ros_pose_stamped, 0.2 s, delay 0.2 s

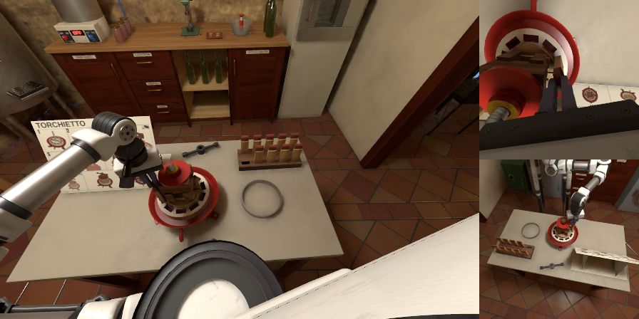R 626 133 197, 1 0 -100, -6 100 0, 9. Base. Camera 242 -25 694, 60 -21 -77, -33 -95 0
pose: {position: {x: 0.6263, y: 0.1329, z: 0.1972}, orientation: {x: -0.029, y: 1.000, z: -0.001, w: 0.004}}
gripper: {position: 0.0085}
base: {forward: 0.0000, left: 0.0000, turn_left: 0.000}

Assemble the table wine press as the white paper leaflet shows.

pose: {position: {x: 0.6264, y: 0.1329, z: 0.1886}, orientation: {x: -0.029, y: 1.000, z: -0.001, w: 0.005}}
gripper: {position: 0.0001}
